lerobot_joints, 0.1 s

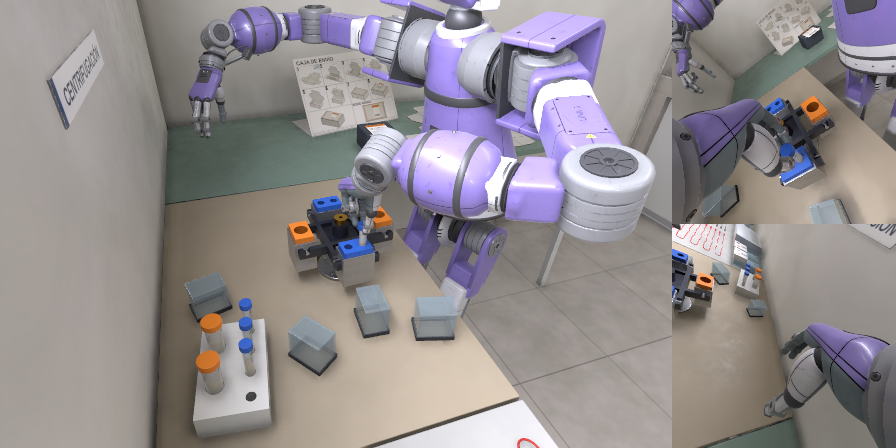R joints 118 89 -108 94 114 -60 -42, 409 -432 252, 0 0 -100, 76 64 0, 81, tips 15 -1 125, 24 95 126, 6 95 125, -10 40 66. L joints 87 53 -89 124 102 -57 -41, 298 62 182, -2 0 -100, 25 97 0, 19, tips 15 -29 124, 24 -63 125, 6 -61 125, -10 -43 55. Torso joints 526. Base. Camera 733 610 657, -46 -68 -56, -83 56 0
{"right_j1.pos": 117.6, "right_j2.pos": 89.2, "right_j3.pos": -107.7, "right_j4.pos": 93.7, "right_j5.pos": 114.0, "right_j6.pos": -60.2, "right_j7.pos": -42.2, "right_grip.pos": 85, "right_thumb_x.pos": 14.9, "right_thumb_y.pos": -1.4, "right_thumb_z.pos": 124.5, "right_index_x.pos": 23.8, "right_index_y.pos": 94.7, "right_index_z.pos": 125.8, "right_middle_x.pos": 6.4, "right_middle_y.pos": 95.2, "right_middle_z.pos": 125.0, "right_ring_x.pos": -9.7, "right_ring_y.pos": 40.2, "right_ring_z.pos": 65.8, "left_j1.pos": 87.2, "left_j2.pos": 52.6, "left_j3.pos": -89.2, "left_j4.pos": 123.7, "left_j5.pos": 101.7, "left_j6.pos": -56.6, "left_j7.pos": -40.7, "left_grip.pos": 19, "left_thumb_x.pos": 14.6, "left_thumb_y.pos": -29.0, "left_thumb_z.pos": 124.0, "left_index_x.pos": 23.6, "left_index_y.pos": -63.5, "left_index_z.pos": 125.3, "left_middle_x.pos": 5.6, "left_middle_y.pos": -61.5, "left_middle_z.pos": 125.2, "left_ring_x.pos": -10.3, "left_ring_y.pos": -43.4, "left_ring_z.pos": 55.2, "t1.pos": 526.3, "forward.pos": 0.0, "left.pos": 0.0, "turn_left.pos": 0.0}

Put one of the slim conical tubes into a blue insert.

{"right_j1.pos": 117.6, "right_j2.pos": 89.2, "right_j3.pos": -107.7, "right_j4.pos": 93.7, "right_j5.pos": 114.0, "right_j6.pos": -60.2, "right_j7.pos": -42.2, "right_grip.pos": 85, "right_thumb_x.pos": 15.0, "right_thumb_y.pos": -1.0, "right_thumb_z.pos": 124.1, "right_index_x.pos": 23.8, "right_index_y.pos": 94.9, "right_index_z.pos": 125.8, "right_middle_x.pos": 6.4, "right_middle_y.pos": 95.0, "right_middle_z.pos": 125.0, "right_ring_x.pos": -9.8, "right_ring_y.pos": 40.2, "right_ring_z.pos": 65.9, "left_j1.pos": 88.7, "left_j2.pos": 53.3, "left_j3.pos": -87.4, "left_j4.pos": 121.8, "left_j5.pos": 103.6, "left_j6.pos": -57.7, "left_j7.pos": -39.2, "left_grip.pos": 32, "left_thumb_x.pos": 14.6, "left_thumb_y.pos": -22.9, "left_thumb_z.pos": 124.0, "left_index_x.pos": 23.6, "left_index_y.pos": -70.1, "left_index_z.pos": 125.3, "left_middle_x.pos": 5.6, "left_middle_y.pos": -70.0, "left_middle_z.pos": 125.2, "left_ring_x.pos": -10.3, "left_ring_y.pos": -41.9, "left_ring_z.pos": 59.2, "t1.pos": 526.3, "forward.pos": -0.1, "left.pos": 0.0, "turn_left.pos": 0.0}
